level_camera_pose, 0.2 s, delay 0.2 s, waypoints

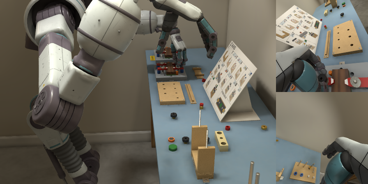R 120 345 1015, 1 100 1, 97 -1 -24, 119, tips 21 -14 152, 30 130 154, 6 130 155. L 212 805 2127, -2 100 5, -49 -6 87, 21, tips 21 -36 153, 33 -77 155, 8 -78 154. Base. Camera 1696, -1 42 91, 100 3 0
R530586504501600501597499476119t500500500i500500500m500500500 L553701782498600505451494587021t500500500i500500500m500500500 B500500500

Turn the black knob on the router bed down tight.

R530586504502600501597498476119 L552701782497600505487495599007t502475492i498513496m500511496
